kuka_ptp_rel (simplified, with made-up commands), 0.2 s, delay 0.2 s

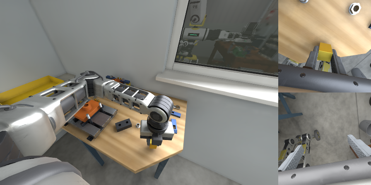R joints 117 101 -94 125 -81 111 -150, 270 -419 205, 0 0 -100, -7 -100 0, 110. L joints 76 29 -90 124 76 -91 117, 307 60 50, 0 0 -100, 37 -93 0, 29. Torso joints 430. Base. Camera 119 37 456, 71 34 -61, 43 -90 0

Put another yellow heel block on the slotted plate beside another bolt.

R: PTP_REL {A1 0.00, A2 0.04, A3 0.00, A4 -0.05, A5 -0.01, A6 0.01, A7 -0.08}
L: PTP_REL {A1 2.34, A2 9.51, A3 3.46, A4 4.62, A5 4.93, A6 -1.27, A7 1.04}
L: GRIP(0.0)
